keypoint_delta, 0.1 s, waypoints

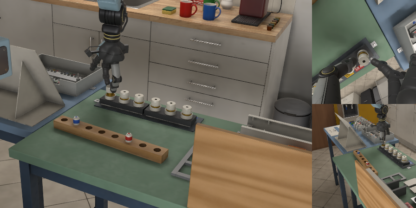R -138 651 1549, -3 100 7, -43 -7 90, 39, tips 0 -32 175, 30 125 157, 0 31 178, -30 119 162. Camera 742, 2 43 90, 100 -5 0

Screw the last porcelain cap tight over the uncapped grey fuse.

R504500501502500509484500487t500500500i500500501m500500499r500506494
